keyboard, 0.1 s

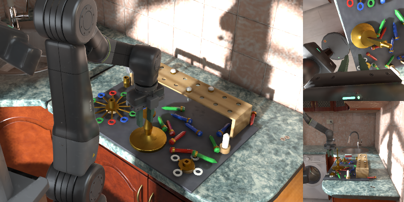R -20 836 1014, -3 100 2, 78 1 62, 30. Base. Camera 996, 0 60 80, 100 0 0

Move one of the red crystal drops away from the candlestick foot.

> d20 f13 w1 q7
